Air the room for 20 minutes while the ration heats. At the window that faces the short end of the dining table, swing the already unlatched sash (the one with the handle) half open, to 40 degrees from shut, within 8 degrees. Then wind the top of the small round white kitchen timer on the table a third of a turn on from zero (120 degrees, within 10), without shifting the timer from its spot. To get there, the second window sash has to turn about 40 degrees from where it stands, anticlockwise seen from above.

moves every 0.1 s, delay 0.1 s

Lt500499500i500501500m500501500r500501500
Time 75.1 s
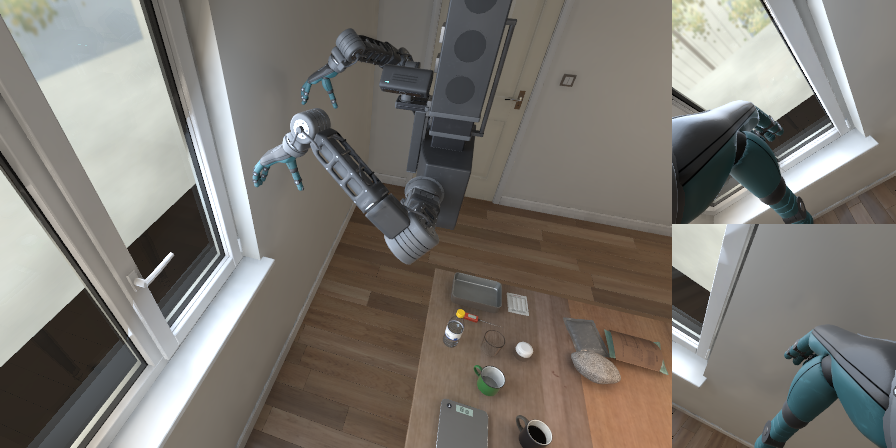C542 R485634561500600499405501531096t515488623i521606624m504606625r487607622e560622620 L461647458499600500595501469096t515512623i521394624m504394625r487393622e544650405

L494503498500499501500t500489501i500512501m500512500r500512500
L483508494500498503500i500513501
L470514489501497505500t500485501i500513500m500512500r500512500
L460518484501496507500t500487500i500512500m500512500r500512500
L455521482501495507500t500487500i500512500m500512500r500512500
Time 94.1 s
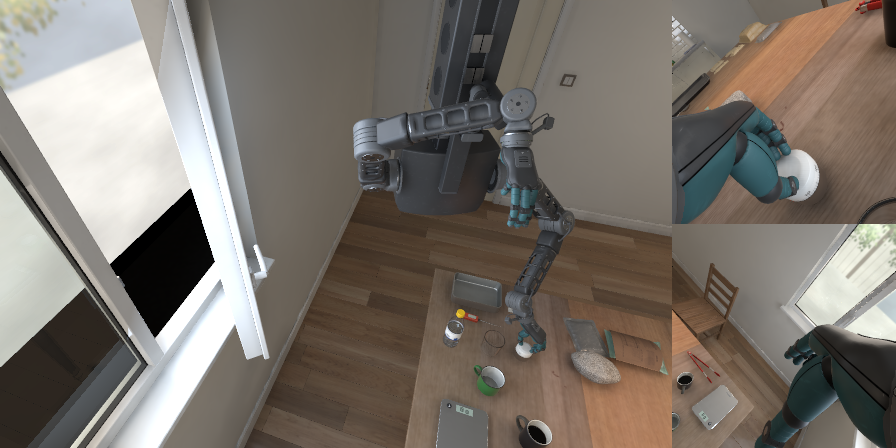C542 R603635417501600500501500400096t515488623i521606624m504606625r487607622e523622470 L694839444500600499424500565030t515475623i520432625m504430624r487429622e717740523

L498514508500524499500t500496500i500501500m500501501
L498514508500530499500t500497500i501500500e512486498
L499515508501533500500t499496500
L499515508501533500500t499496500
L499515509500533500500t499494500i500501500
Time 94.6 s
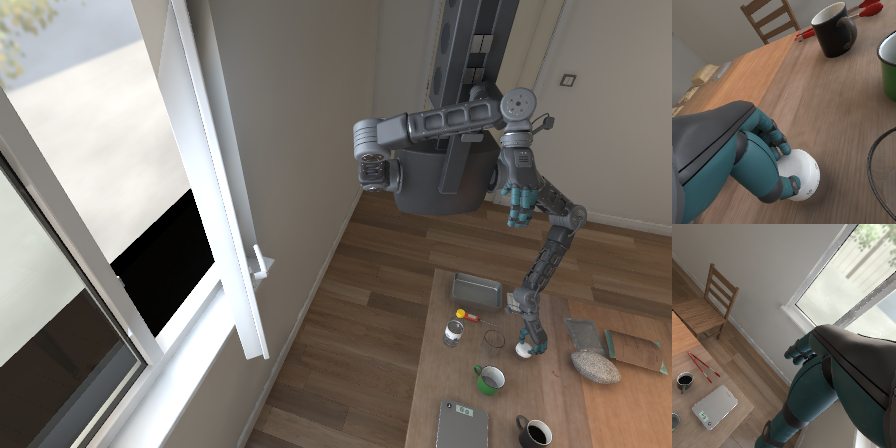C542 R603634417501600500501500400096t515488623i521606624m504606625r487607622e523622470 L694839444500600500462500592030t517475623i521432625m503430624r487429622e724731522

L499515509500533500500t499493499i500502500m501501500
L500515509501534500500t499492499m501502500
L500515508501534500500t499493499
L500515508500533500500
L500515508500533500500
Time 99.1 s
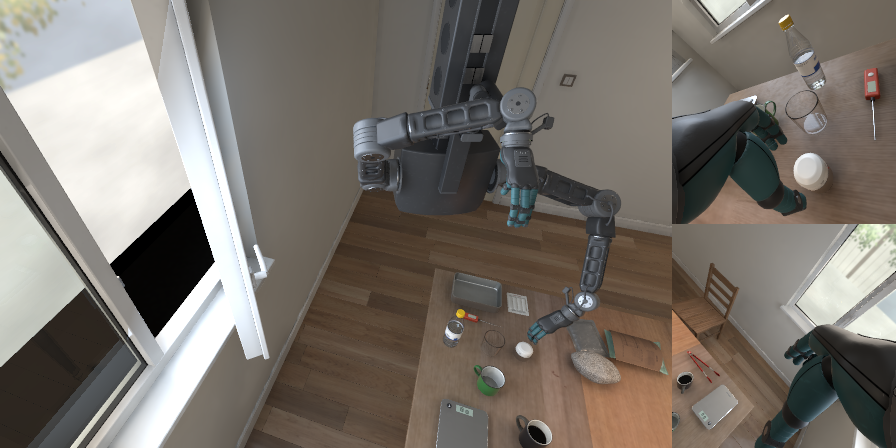C542 R603634417500600501501501400096t515488623i521606624m504606625r487607622e523622470 L700820447500600500596500528067t515494624i521412626m504412625r487412622e735705508

done
